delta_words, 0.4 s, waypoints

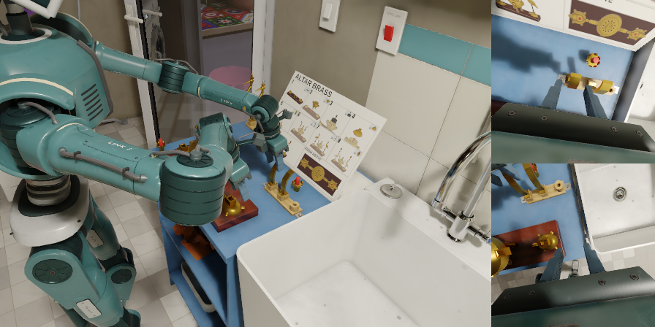R -2 606 716, 27 95 16, 52 0 -85, 40. L 105 678 935, 21 97 13, 53 0 -85, 42. Base. Camera 786, 1 59 81, 100 -2 0

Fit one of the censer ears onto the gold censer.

L left 1 down 22 away 1 tipaway 0 B500500500
